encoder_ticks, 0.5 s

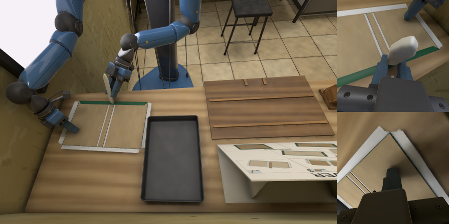R joints -3 42 51 19 -87 19, 692 -116 17, 10 32 -94, -27 -90 -34, 0. L joints -36 -7 114 -20 -55 23, 503 -19 55, 79 -24 -57, -29 -96 0, 23. Torso joints 624. Base. Camera 807 391 620, -43 -22 -88, -30 95 -9
2018,2531,2626,2260,1063,2267,0,1634,1969,3344,1822,1425,2312,23,624,0,0,2048

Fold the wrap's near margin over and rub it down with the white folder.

2017,2533,2619,2260,1066,2266,0,1722,1879,3417,1850,1445,2283,0,624,0,0,2048
